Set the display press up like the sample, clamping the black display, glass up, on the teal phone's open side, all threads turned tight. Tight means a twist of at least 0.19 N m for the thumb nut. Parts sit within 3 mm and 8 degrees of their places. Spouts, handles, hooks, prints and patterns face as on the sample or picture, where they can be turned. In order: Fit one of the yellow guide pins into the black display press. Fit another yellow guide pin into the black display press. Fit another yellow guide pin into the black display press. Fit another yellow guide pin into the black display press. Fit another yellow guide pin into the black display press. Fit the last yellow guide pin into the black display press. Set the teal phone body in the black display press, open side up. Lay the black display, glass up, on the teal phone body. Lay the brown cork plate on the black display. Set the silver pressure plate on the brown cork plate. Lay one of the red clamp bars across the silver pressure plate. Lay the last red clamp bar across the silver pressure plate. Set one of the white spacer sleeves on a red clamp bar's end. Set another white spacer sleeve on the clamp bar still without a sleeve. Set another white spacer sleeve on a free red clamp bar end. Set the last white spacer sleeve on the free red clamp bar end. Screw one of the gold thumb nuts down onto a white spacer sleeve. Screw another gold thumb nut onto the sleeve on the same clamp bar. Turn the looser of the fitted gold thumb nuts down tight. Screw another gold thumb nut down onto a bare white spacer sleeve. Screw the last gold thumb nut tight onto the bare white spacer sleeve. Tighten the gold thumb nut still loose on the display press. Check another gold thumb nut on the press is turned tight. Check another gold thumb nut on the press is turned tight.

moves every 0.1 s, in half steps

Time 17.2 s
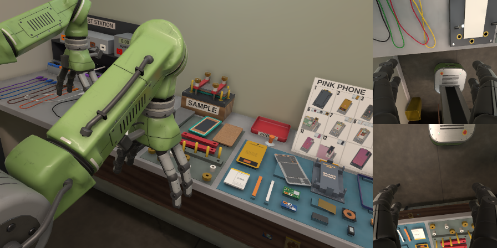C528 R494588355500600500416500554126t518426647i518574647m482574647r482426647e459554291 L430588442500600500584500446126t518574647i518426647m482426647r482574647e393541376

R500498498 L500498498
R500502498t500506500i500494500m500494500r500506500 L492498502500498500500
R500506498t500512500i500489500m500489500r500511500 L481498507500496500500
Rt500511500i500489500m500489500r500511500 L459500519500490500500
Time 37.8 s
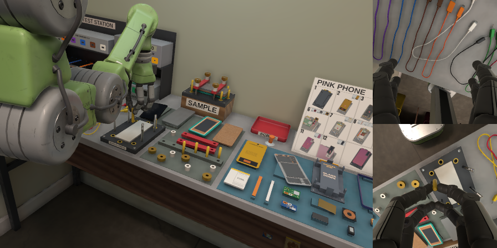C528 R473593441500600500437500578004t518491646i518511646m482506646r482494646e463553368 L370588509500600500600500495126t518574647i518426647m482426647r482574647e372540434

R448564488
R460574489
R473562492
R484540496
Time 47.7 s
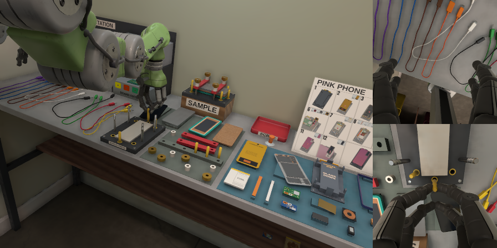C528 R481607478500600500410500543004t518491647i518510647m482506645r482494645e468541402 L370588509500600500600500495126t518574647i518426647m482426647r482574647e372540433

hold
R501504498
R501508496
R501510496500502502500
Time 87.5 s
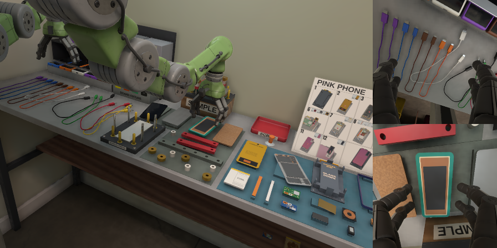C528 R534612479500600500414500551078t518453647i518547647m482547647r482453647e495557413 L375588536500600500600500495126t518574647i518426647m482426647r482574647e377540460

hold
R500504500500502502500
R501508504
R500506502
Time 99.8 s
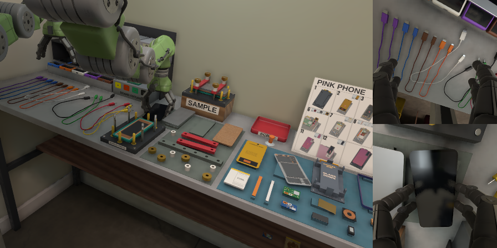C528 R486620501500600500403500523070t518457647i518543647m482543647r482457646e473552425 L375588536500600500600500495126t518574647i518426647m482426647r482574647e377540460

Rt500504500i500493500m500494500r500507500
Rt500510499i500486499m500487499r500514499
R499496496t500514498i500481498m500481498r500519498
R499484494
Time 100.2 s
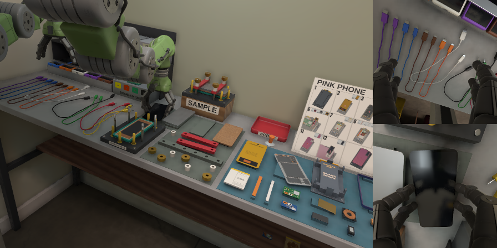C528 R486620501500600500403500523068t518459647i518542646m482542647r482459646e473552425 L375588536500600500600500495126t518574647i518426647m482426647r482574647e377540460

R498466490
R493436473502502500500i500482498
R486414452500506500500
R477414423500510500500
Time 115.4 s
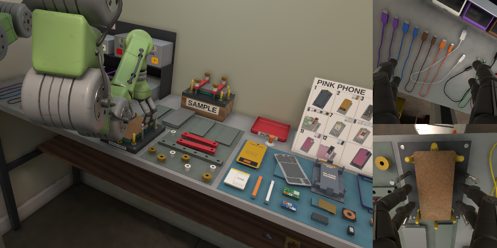C528 R470608455500600500410500543079t518453647i518547647m482548646r482453647e464570382 L375588536500600500600500495126t518574647i518426647m482426647r482574647e377540460

R502434500
R507458504
R524480521
R541492539
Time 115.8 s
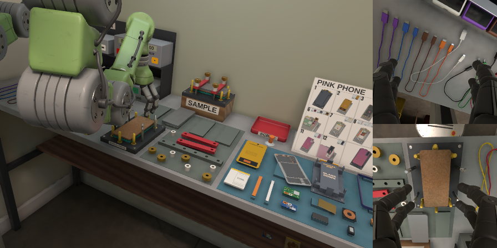C528 R472598457500600500410500543079t518452647i518547647m482548646r482453647e465563385 L375588536500600500600500495126t518574647i518426647m482426647r482574647e377540460

R557498556500502500500
R569498567
R574498572502502500500
R574500572
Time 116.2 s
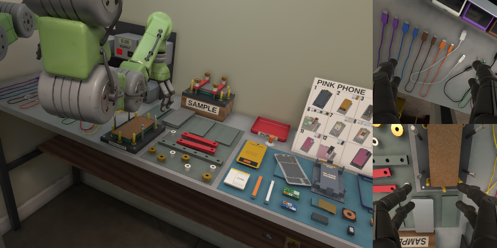C528 R485598471500600499410500544079t518452647i518547647m482548646r482453647e471560399 L375588536500600500600500495126t518574647i518426647m482426647r482574647e377540460

R574506572
R574516572
R571538571504502499500
R566556564
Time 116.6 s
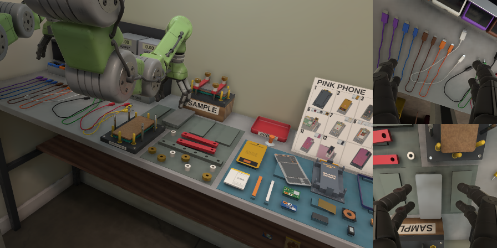C528 R501602486499600499410500544079t518452647i518547647m482548646r482453647e479556414 L375588536500600500600500495126t518574647i518426647m482426647r482574647e377540460

R549554545
R532538529
R513520511
R502506501
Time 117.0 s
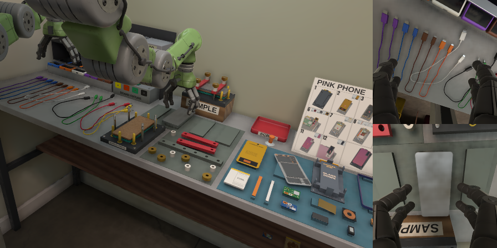C528 R508611494499600500411500545079t518452647i518547647m482548646r482453647e483552421 L376588536500600500600500495126t518574647i518426647m482426647r482574647e377540460

hold
hold
hold
hold
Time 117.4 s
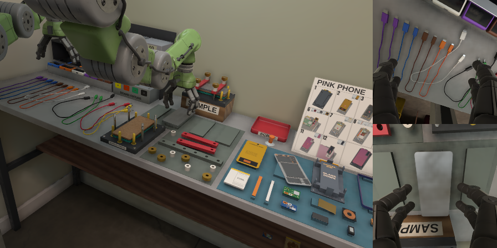C528 R508611494500600500411500545079t518452647i518547647m482548646r482453647e483553420 L375588536500600500600500495126t518574647i518426647m482426647r482574647e377540460

R501514498
R501526498500502500500
R501532496
R501530498500500500500
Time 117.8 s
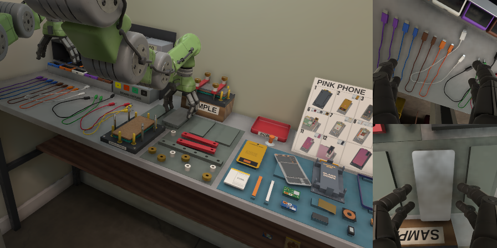C528 R508616494500600500411500546079t518452647i518547647m482548646r482453647e483553421 L375588536500600500600500495126t518574647i518426647m482426647r482574647e377540460

R501522496
R501512496
R499504496
hold
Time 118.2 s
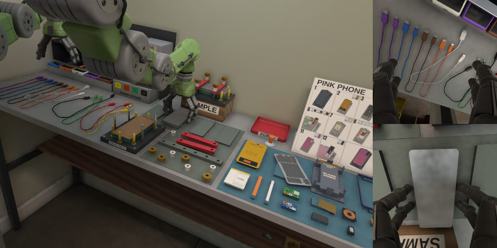C528 R508620494500600500411500545079t518452647i518547647m482548646r482453647e483554421 L375588536500600500600500495126t518574647i518426647m482426647r482574647e377540460

hold
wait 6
R503498495t500506500i500495500m500495500r500505500
R504500493
Ri500495500m500495500
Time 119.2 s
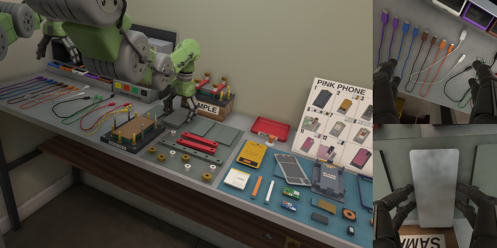C528 R509619494500600500411500545072t518457647i518545647m482545646r482456647e483554420 L375588536500600500600500495126t518574647i518426647m482426647r482574647e377540460

Rt500505500i500495500m500495500r500505500
Rt500499500i500500501m500499500r500505500
Rt500501500i500499500m500499500r500501500
Rt500505500i500492500m500492500r500507500
R499496496t500510499i500484498m500485499r500514498
R496482491t500513498i500481497m500480498r500519497
R487464483
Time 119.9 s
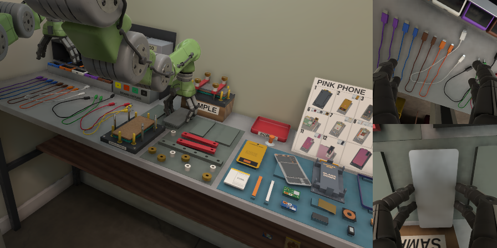C528 R508619493500600500411500545068t518458647i518542647m482542647r482459647e483555420 L375588536500600500600500495126t518574647i518426647m482426647r482574647e377540460

R469434467m500482498
R449412447
R434402434500498500500i500483498
R426408426
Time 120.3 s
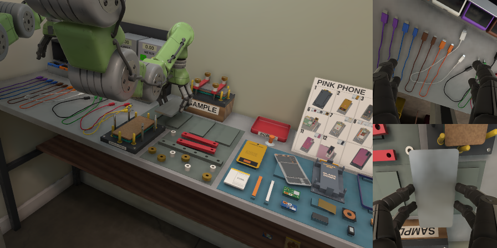C528 R499603484500600501411500545067t518459646i518542647m482542647r482459647e478559411 L375588536500600500600500495126t518574647i518426647m482426647r482574647e377540460

R423434425
R425462424
R425484424
R425494424496498501500
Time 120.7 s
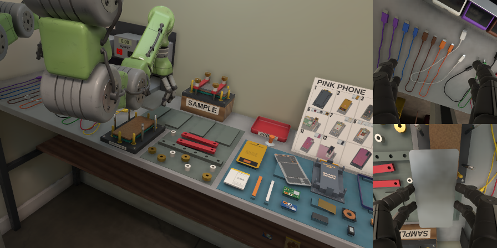C528 R483594469501600501411500545067t518459646i518542647m482542647r482459647e469560397 L375588536500600500600500495126t518574647i518426647m482426647r482574647e377540460

R430504429
R441514437498498500500
R458538455
R477556475
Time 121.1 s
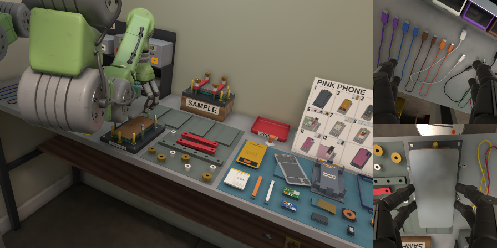C528 R471597456501600501410500544067t518459646i518542647m482542647r482459647e464563384 L375588536500600500600500495126t518574647i518426647m482426647r482574647e377540460

R491554490
R499540496
R501520498
hold
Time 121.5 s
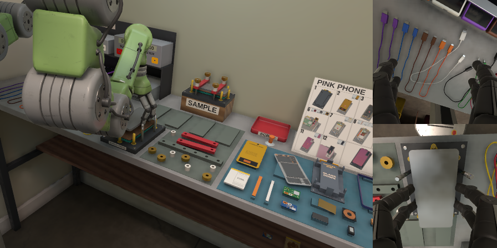C528 R470607455500600500410500543067t518459646i518542647m482542647r482459647e464570383 L376588536500600500600500495126t518574647i518426647m482426647r482574647e377540460

R499496496
hold
hold
R501504498
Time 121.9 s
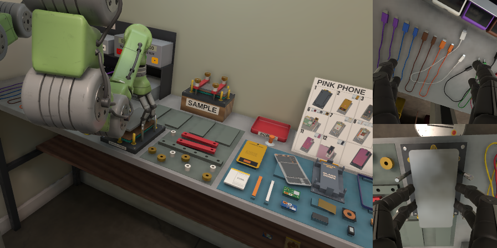C528 R470606455500600500410500543067t518459646i518542647m482542647r482459647e464570383 L375588536500600500600500495126t518574647i518426647m482426647r482574647e377540460

R501510498500500502500
R501514498
R501512498e500502500
R501510496e500498498
